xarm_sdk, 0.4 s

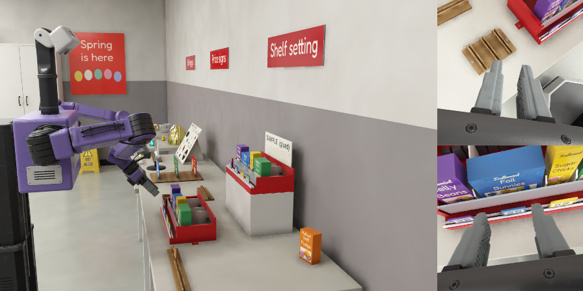R 419 81 146, 67 -1 -74, -1 -100 0, 49. L 401 432 249, 49 -50 -71, -71 -70 0, 20. Base. Camera 293 -1560 628, 23 96 -18, 97 -24 0
right.set_servo_cartesian([419.0, 80.6, 145.6, -180.0, -42.1, -0.5])
right.set_gripper_position(447)
left.set_servo_cartesian([401.2, 431.8, 248.9, 179.9, -44.6, -45.3])
left.set_gripper_position(185)
base.move(0.0, 0.0, 0.0)

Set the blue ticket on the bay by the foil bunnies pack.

right.set_servo_cartesian([418.4, 80.9, 147.4, -180.1, -42.0, -0.5])
left.set_servo_cartesian([401.4, 431.5, 248.9, 179.9, -44.6, -45.3])
base.move(0.1, 0.0, 0.0)
